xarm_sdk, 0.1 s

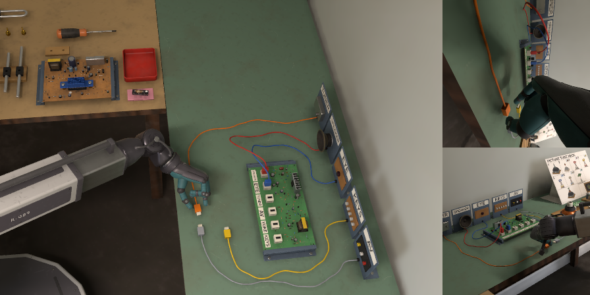R 686 -52 28, -18 -68 -71, 97 -26 1, 13, tips 15 25 122, 15 71 123, 7 36 86, -9 32 78, -18 32 70. Base. Camera 333 -633 1396, 31 44 -84, 88 -48 7
arm.set_servo_cartesian([686.2, -52.1, 28.2, 179.5, 44.8, 74.7])
arm.set_gripper_position(123)
arm.move_thumb(14.5, 24.8, 122.0)
arm.move_index(14.9, 70.6, 123.1)
arm.move_middle(6.5, 35.9, 86.2)
arm.move_ring(-8.5, 31.7, 78.3)
arm.move_little(-18.4, 32.5, 69.9)
base.move(0.0, 0.0, 0.0)

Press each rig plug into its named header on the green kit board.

arm.set_servo_cartesian([685.7, -53.3, 15.5, 179.5, 44.8, 74.7])
arm.set_gripper_position(88)
arm.move_thumb(14.5, 26.8, 122.0)
arm.move_index(15.4, 65.6, 122.6)
arm.move_middle(6.5, 36.0, 86.4)
arm.move_ring(-8.6, 31.6, 78.1)
arm.move_little(-18.2, 32.6, 70.3)
base.move(0.1, 0.0, 0.0)
